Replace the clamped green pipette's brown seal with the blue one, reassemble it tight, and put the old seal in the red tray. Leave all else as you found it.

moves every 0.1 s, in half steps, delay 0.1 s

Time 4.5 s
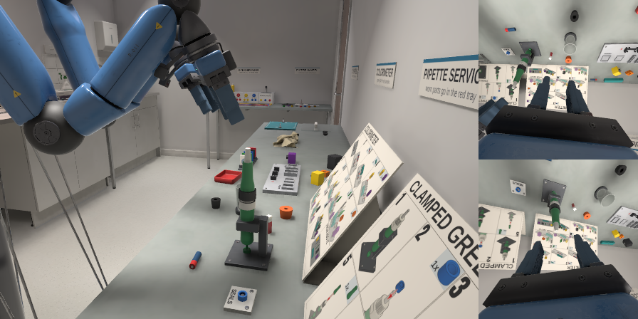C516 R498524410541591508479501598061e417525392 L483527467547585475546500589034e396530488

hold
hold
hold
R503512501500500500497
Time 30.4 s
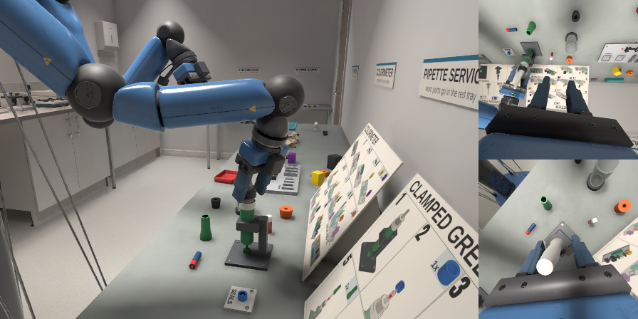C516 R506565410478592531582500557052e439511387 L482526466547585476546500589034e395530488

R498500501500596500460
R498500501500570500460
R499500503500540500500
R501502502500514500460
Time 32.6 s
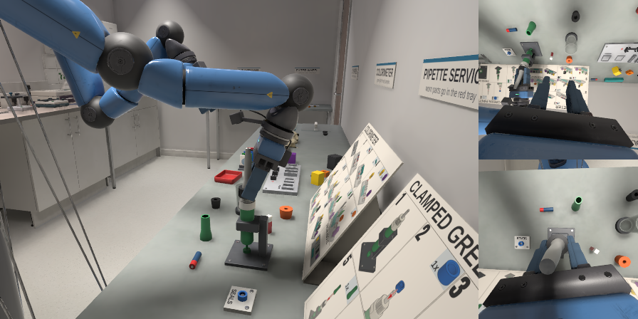C516 R506565410461592497493500600036e451496396 L482526466547585476546500589034e395530488

R501500504498386501500
R501500504500386500500
R501500504499384498500
R501500504499384498500
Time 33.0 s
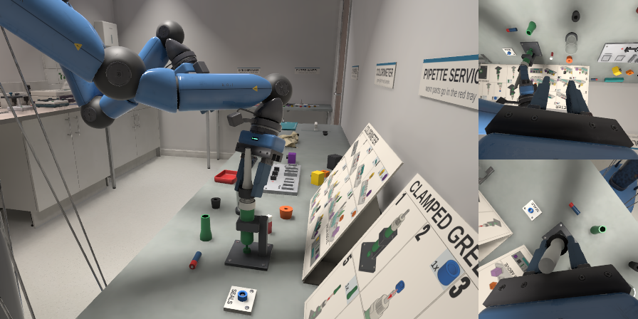C516 R505565410478592468418500558036e445501404 L482526466547585476546500589034e395530488

R501502504500386500500
R501502502500386500500
R501502502500384500500
R501502502500384500500
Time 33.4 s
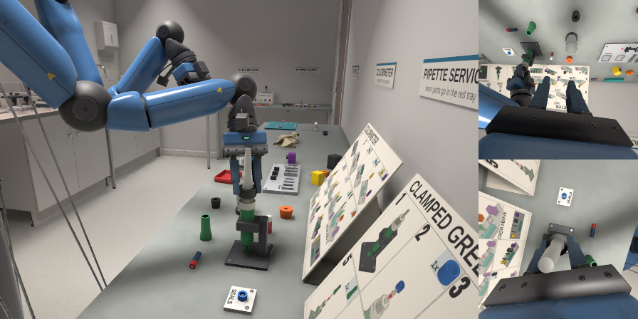C516 R505564410511592462404500473036e428516403 L482526466547585476546500589034e395530488

R501500502500384500500
R501500502500386500500
R501498502500392500500
R501496502500412500500
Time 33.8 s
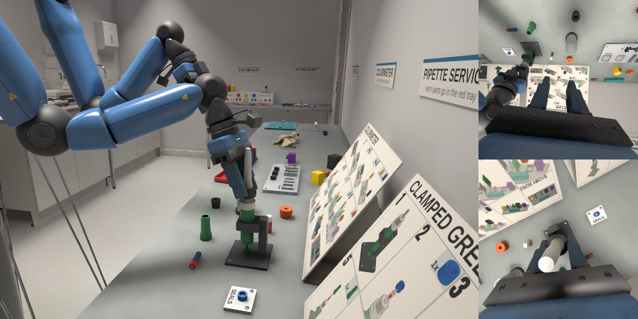C516 R505564410536592484459500409036e412527395 L482526466547585476546500589034e395530488

R501494502500434500500
R499496503499462498500
hold
R500498500500498500500
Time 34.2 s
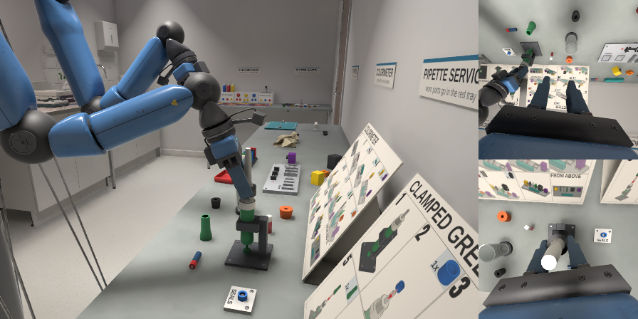C516 R505564410540592499500500400036e407529391 L482526466547585476546500589034e395530488

hold
hold
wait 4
R497500499
hold
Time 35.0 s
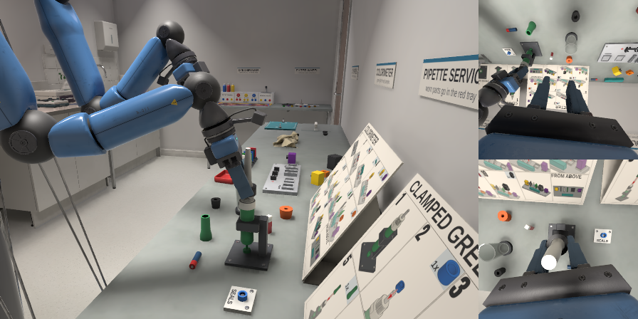C516 R505564410539592500500500400036e407529391 L482526466547585476546500589034e395530488

hold
R500498500
R500498500500500500510
R500500500500500500508
R500500500
hold
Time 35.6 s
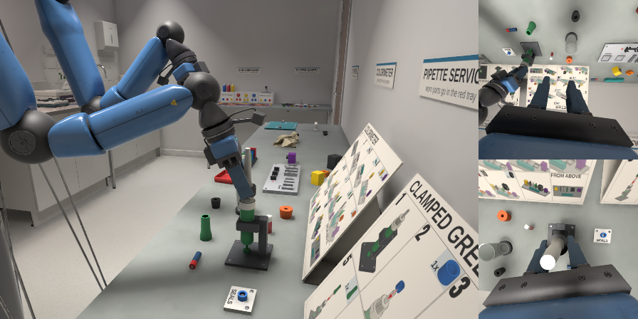C516 R505564410539592500500500400036e407529391 L482526466547585476546500589034e395530488

hold
hold
R500490500500504500500
R502474499500510500500
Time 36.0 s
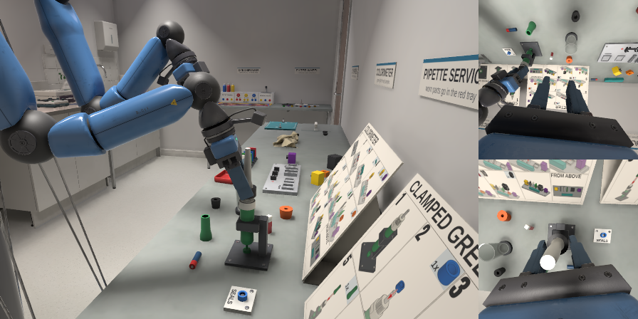C516 R505564410539592500500500400044e407529391 L482526466547585476546500589034e395530488

R504460501500516500500
R504456501500518500500
R502464499500514500460
R502484499500508500460
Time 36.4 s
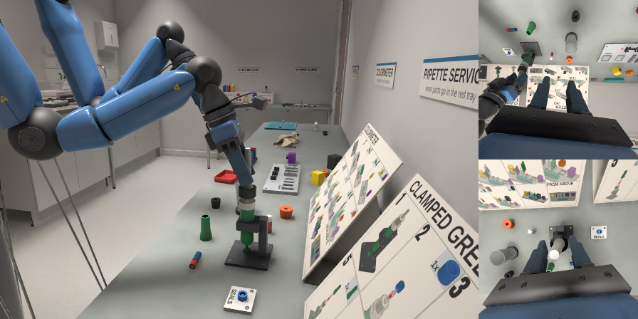C516 R506555410539592495488500401044e410528392 L482526466547585476546500589034e395530488

R500498500500502500460
R500502500500500500460
R500500500500500500473
hold
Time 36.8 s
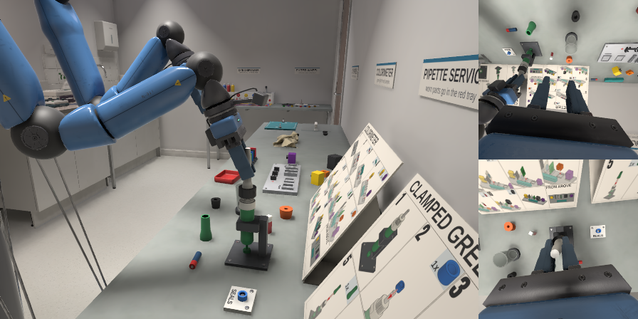C516 R506554410539592494486500401018e411527393 L482526466547585476546500589034e395530488

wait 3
R498490501500490500500
R498474501500482500500
R500456500500486500500
R499442498500492500500
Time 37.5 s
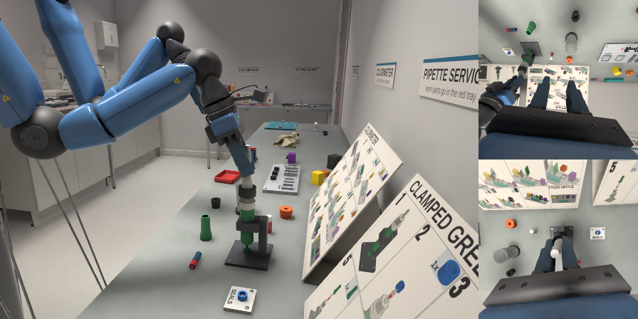C516 R506551410539592497493500400018e411527392 L482526466547585476546500589034e395530488

R494434494500500500500
R485438486500508500500
R470458472501514502500
R460484458501520502500 L501500497
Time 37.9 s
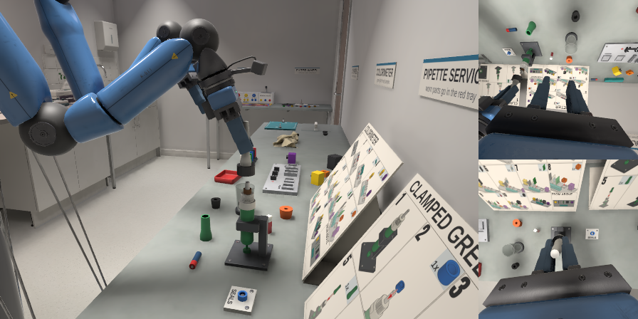C516 R505540409540592498495500400018e415526393 L482526466547585476546500589034e395530488

R457522455498522501500 L505506484501502504500
R457554457498522501500 L511514467502504508500
R459574456500524500500 L522526443504506513500
R459582454500524500500 L531538423506506519500
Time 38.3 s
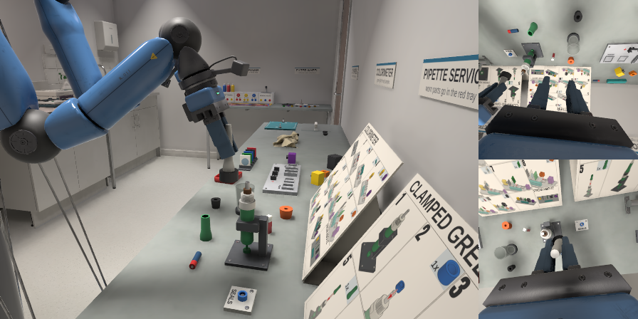C516 R495542399538592491478500403018e406529390 L483528462544586476547501588034e398530486

R456584453500524500500 L536542413508506520500
R454584453500526500500 L537544411510506520500
R455582455500526500500 L535542412510504518500
R455582455499526498500 L536540413510502518500
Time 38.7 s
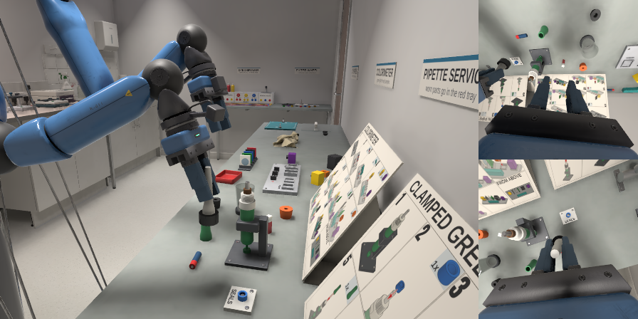C516 R486561389535592484459500409018e390533386 L491537444530593480551503586034e409524478

R455580455497526499500 L537540415512502519500
R457580457497524499500 L537542415512502517500
R470572470500518500500 L536540420511500515500
R482564483500512500500 L535534424512500513500
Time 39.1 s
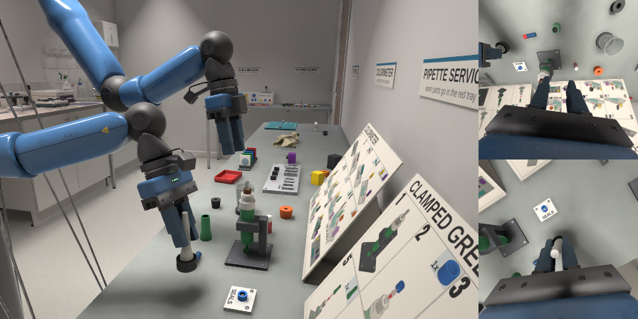C516 R476579379532592476442499418018e378534383 L499547425515598488552502585034e422514466

R491550492 L527526439509500510500
R497536497 L519520459506498506500
R498524501 L510510478503498503500
R499516503
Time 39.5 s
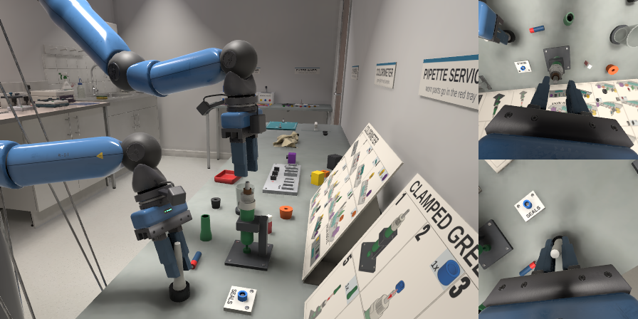C516 R474591376531592475438499422018e376534383 L505554411507600496552500586034e433499454

hold
R498502501
hold
hold
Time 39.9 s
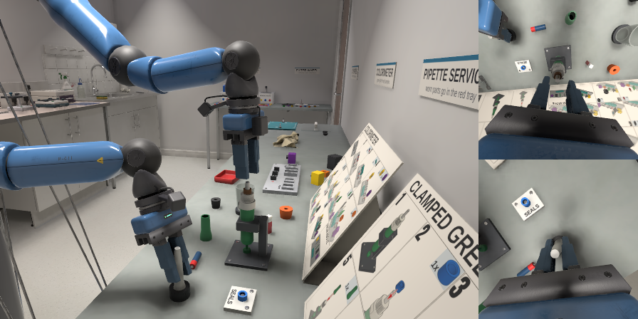C516 R474593377531591475438500422018e376534383 L506554410506600496551500586034e433497453

hold
R500502500500500500524 L499510498
L499520498500502500500
L501528497
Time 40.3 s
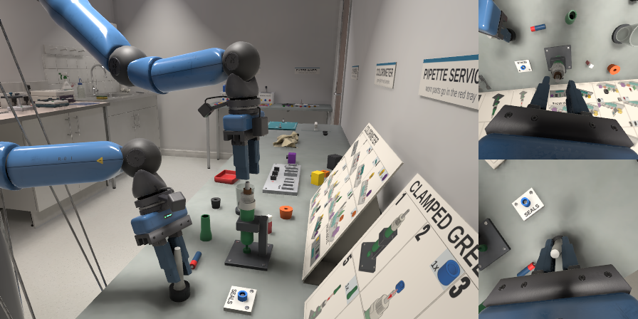C516 R474593377531592475438500422018e376534383 L506554410507600496551500586034e433498453

L501534497501500502500
L499530498
L500520500500500500466
L500510500
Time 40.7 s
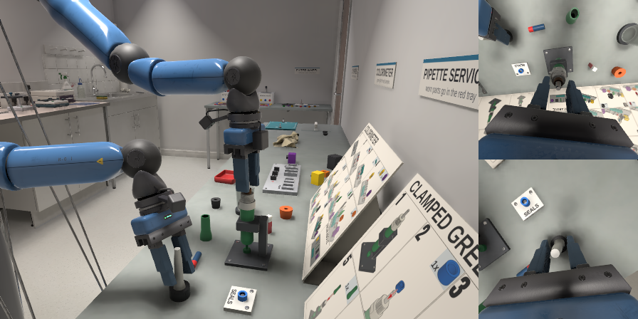C516 R473593377531592475438500422035e376534383 L506561410505600497552500586034e434496453

hold
L500500500
hold
hold
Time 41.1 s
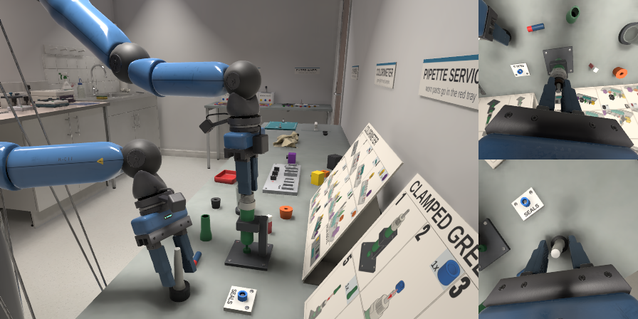C516 R474593377531592475438500422042e376534383 L506563410506600497552500586016e434496453

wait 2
R496484501 L500490500
R493464504 L500480500
R488438510 L500468500
R485418513500502500500 L500458500
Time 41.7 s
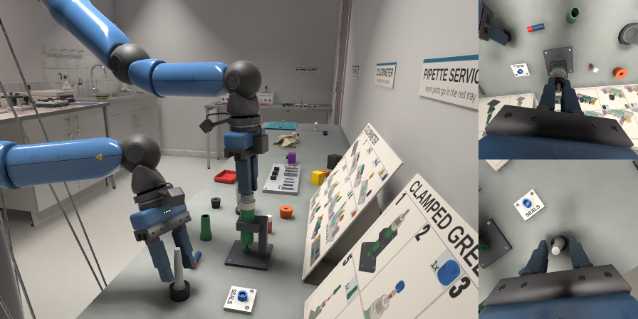C516 R473589377531592475438500422042e375534383 L506563410505600497552500586016e434496453

R499418509505506503500 L498456501
R519430500508512506497 L498456501
R548442492513522508500 L499442503
R567456487518528511500 L495446510499500498500
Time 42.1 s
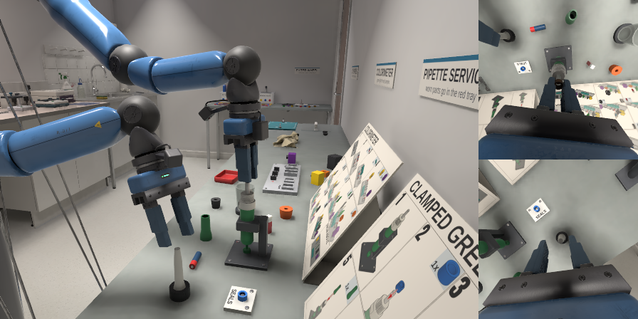C516 R473574378529593476435501424042e379534383 L506556410506600496552500586016e434497453

R571484486519528513500 L489472531494500495500
R567514486516526512497 L479484553491500492500
R559546488514524510500 L467478569490502488500
R551570490512522511500 L462470579490500486500
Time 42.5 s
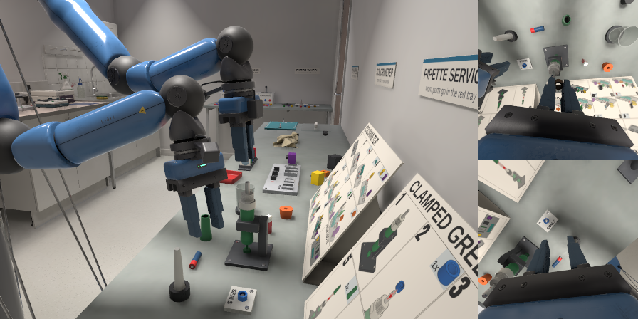C516 R489569375515598485420503441036e402531384 L504546416511599492552501586016e429505459

R547580490509520510500 L459470584487500485500
R543576491509518508500 L461472583489500485500
R534560494508512506500 L463474585491498484500
R524540495505508503497 L465472584490496482500
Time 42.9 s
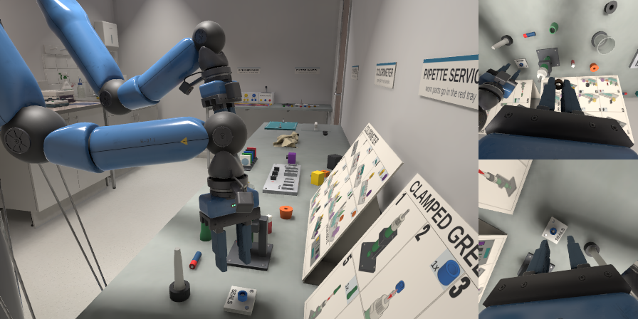C516 R500585373505599491411500454036e417525382 L495538434523596483552503585016e417519471

R510518497502504499497 L465472584490494482500
L463470585492494481500
R498498501500500500497 L463470583492494481500
L467472575495494483500
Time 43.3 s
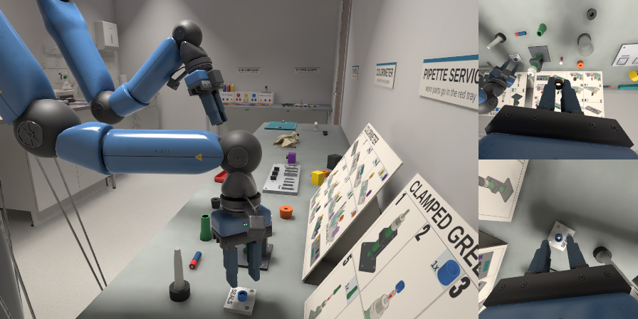C516 R503591372503600494409500458033e421523381 L488531452537590477549502587016e404527482

L476480558496494489500
L486490536498496492500
L495496516
hold
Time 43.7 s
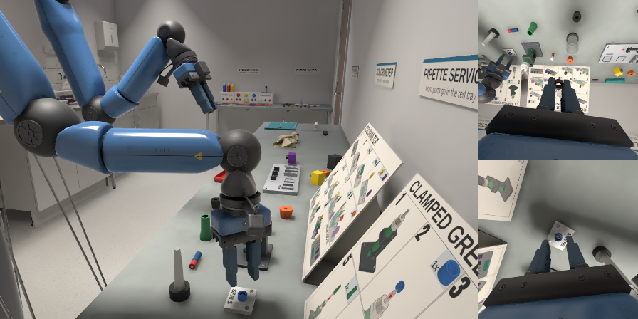C516 R503591372503600494409500458033e421523381 L482526466547585475546500589016e396530488

hold
hold
R499508503 L500500500
R499520503
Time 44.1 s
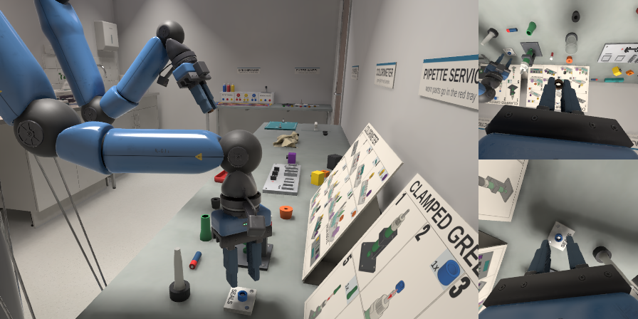C516 R503591372503600494409500458033e421523381 L482526466547585476546500589016e396530488

R499530503
R500534500
R500528500
R498520501500500500467
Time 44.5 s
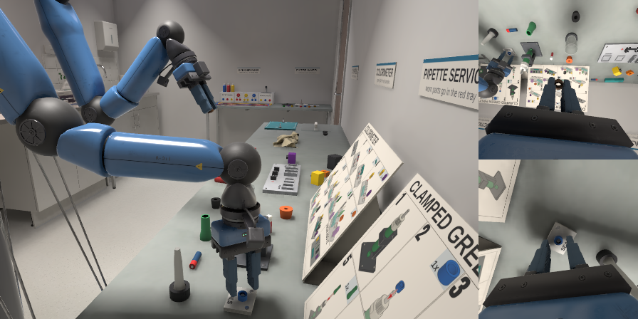C516 R503597373503600494409500458033e422522381 L482526466547585476546500589016e396530488

R498512501
hold
hold
hold
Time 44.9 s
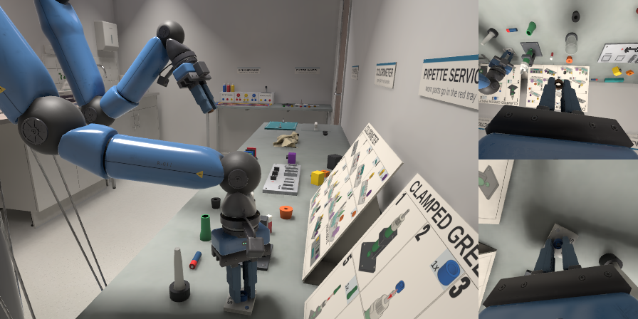C516 R502600373503600494409500458017e423522381 L482526466547585476546500589016e396530488

hold
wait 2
R500486500
R500470500
R499454504500496500500
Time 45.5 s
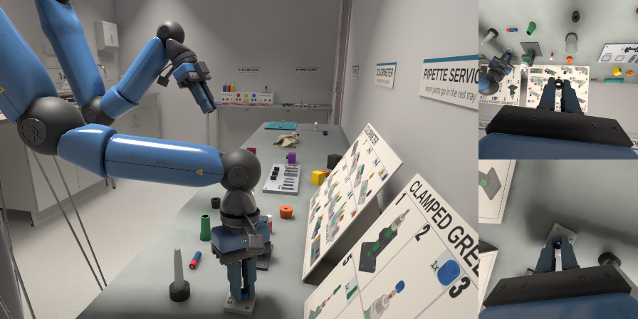C516 R503598373503600494409500458016e423522381 L482526466547585476546500589016e396530488

R499444511500492500500
R501430525500482500500
R503420537500472500500
R503416545501466502500
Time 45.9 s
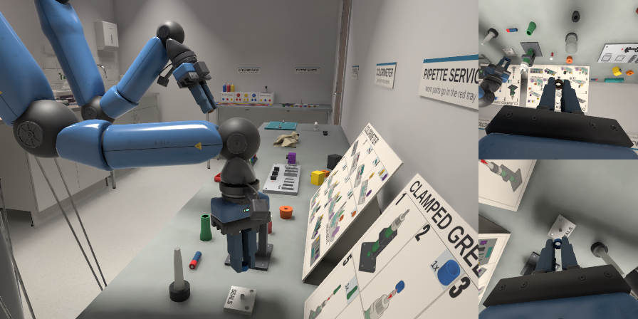C516 R503584376504600494414501449016e420523382 L482526466547585476546500589016e396530488

R502414547501464502500
R502414547500464500500
R503414545500466500500
R504416547501464502500
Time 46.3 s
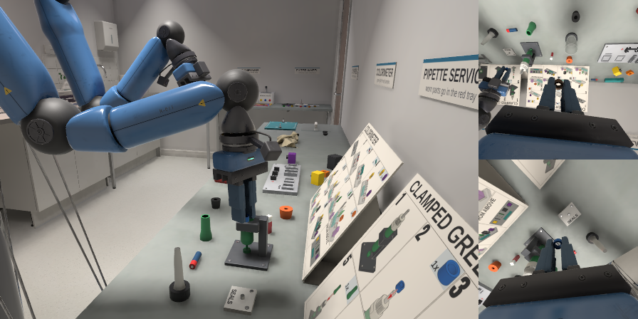C516 R503567386506600495429500429016e421523385 L482526466547585476546500589016e396530488

R503422551501462502500
R504444561500454500500
R506466574500446500500
R505490570500448500500
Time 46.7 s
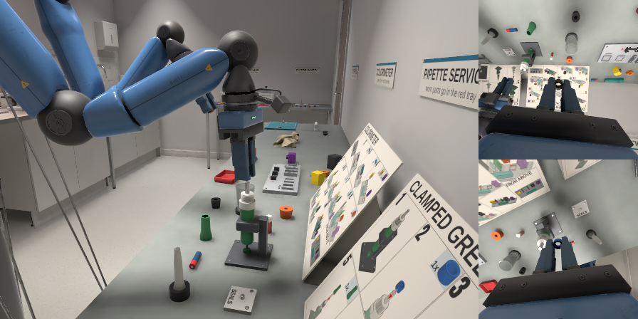C516 R504550400507600497459500409016e426520390 L482526466547585476546500589016e396530488

R503508558500458500500
R502522535500474500500
R500526515500488500500
R499516504
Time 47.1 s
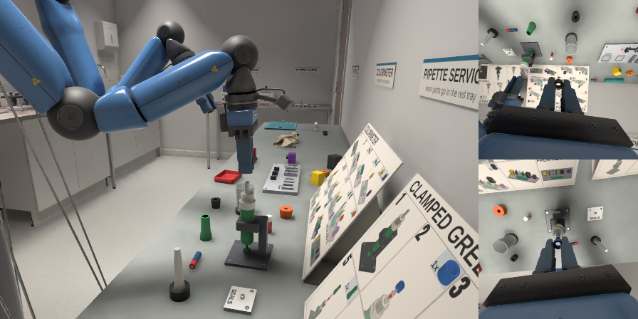C516 R505552410507600498485499401016e427519394 L482526466547585476546500589016e396530488

hold
hold
hold
R501510497502500499500
R501520496
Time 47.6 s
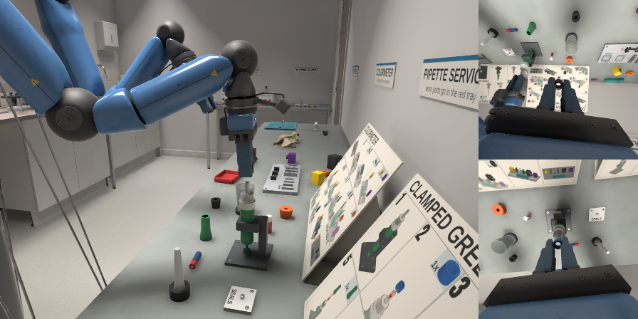C516 R505554411507600498486499401016e426519394 L482526466547585476546500589016e396530488

R499524498
R500524500
R500524500
R500528500
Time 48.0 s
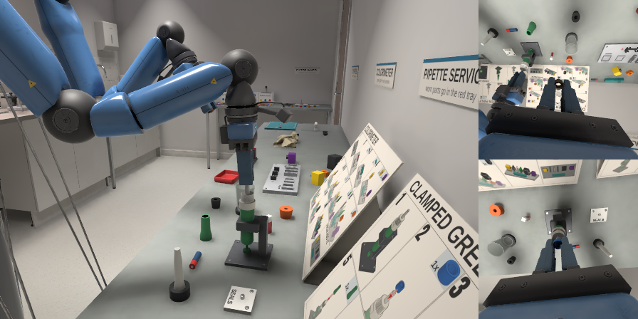C516 R505558410507600499486500401016e425520394 L482526466547585476546500589016e396530488

R500532500
R500532500
R500530500
R500528500
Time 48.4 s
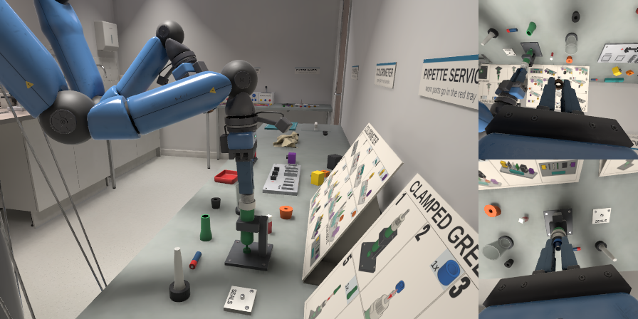C516 R505563410508600499486500401016e424521394 L482526466547585476546500589016e395530488

R500530500
R500528500
R500516500
R500504500499500504518
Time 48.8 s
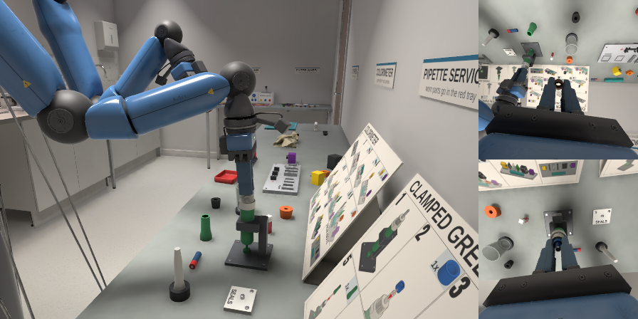C516 R505563410509600499486500401016e424521394 L481526466547585476546500589016e395530488

R500502500
R500500500
hold
hold
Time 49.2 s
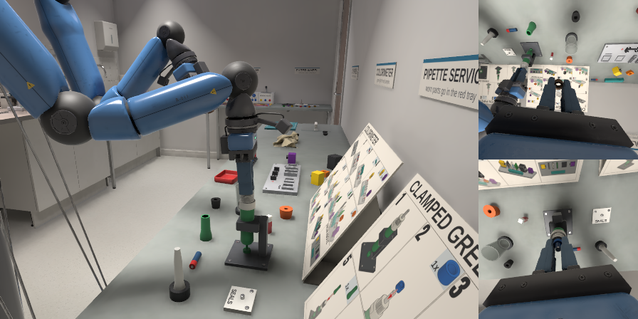C516 R505563410507600499486500401016e424521394 L482526466547585476546500589016e396531488

hold
hold
hold
hold
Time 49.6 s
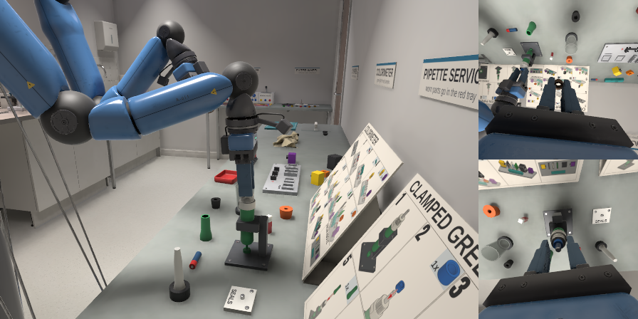C516 R505563410507600499486500401034e424521394 L482526466547585476546500589016e396530488

R498484501
R498468501
R497452497
R493446492499502498500
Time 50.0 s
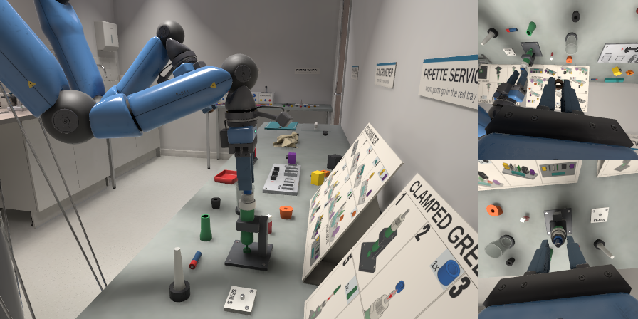C516 R505559410507600499486500401034e425520394 L482526466547585476546500589016e396530488

R478460477498510494500
R460482460496518489503
R445496444493524485500
R435506432493528483505
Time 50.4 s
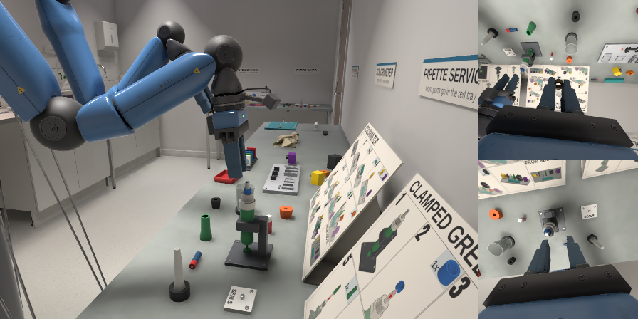C516 R499551404514599496477499403034e420523392 L482527466547585476546500589016e396530488

R435526432493530483500
R441544437491528484506
R447556443491526486500
R450566448494524487500
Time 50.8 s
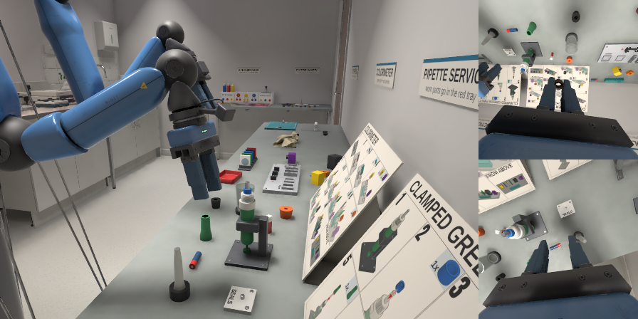C516 R485558389524596486456498410040e400531387 L482526466547585476546500589016e396530488

R455570451494524487500
R459564456494522487500
R467548468495516491500
R479530479496512495500
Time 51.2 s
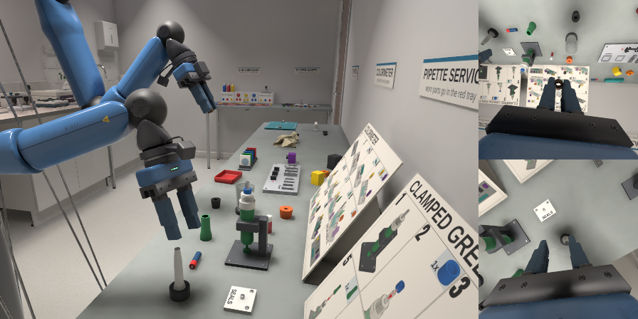C516 R475573379530593478441500419040e381534384 L482526466547585476546500589016e396530488

R491514490
R497504499
R500500500
hold
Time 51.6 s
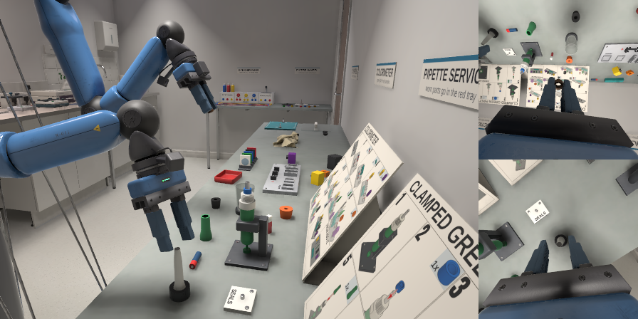C516 R473576377530592475438500422040e377534383 L482526466547585476546500589016e396530488

R500502500
R499516498
R499534498502500499500
R499554498502502499500
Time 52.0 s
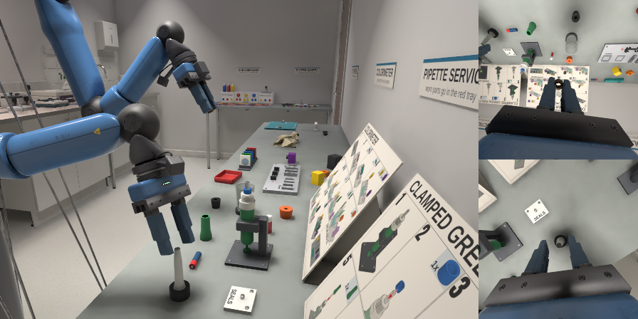C516 R473578377531592475438500422040e377534383 L482526466547585476546500589016e396530488

R499566498
R499558498
R500540500499500498460
R501520502
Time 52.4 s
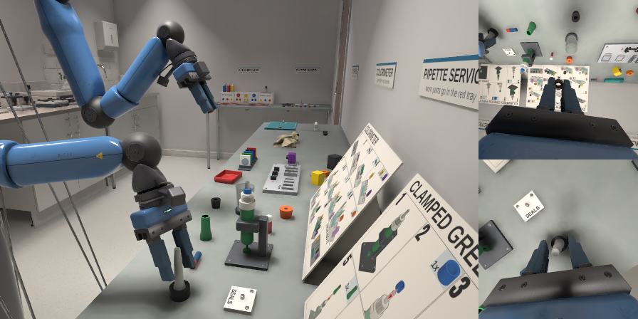C516 R473590376530592476437500422040e376534383 L482526466547585476546500589016e396530488

R498506501
hold
R500500500
hold
